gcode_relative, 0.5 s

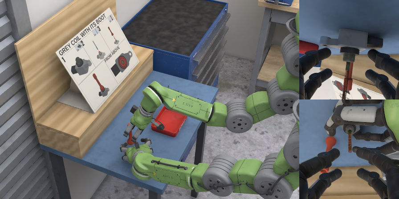R 627 -164 129, 37 -10 -92, 25 97 0, 24, tips 18 -21 146, 18 19 146, -18 20 146, -18 -20 146. L 622 -162 52, 35 -79 -51, 89 45 -10, 55, tips 18 35 147, 18 -36 147, -18 -35 146, -18 35 146. Camera 315 924 1241, 17 -75 -64, -98 -22 0

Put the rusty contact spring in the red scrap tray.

T1 G91 G1 X3.9 Y0.4 Z-12.3 A0.0 B0.0 C0.0 S20.0
T1 M100 (thumb) 0.0 1.1 0.0
T1 M100 (middle) 0.0 -1.0 0.0
T1 M100 (ring) 0.0 1.0 0.0
T2 G91 G1 X0.0 Y0.0 Z0.0 A0.0 B0.0 C0.0 S55.2
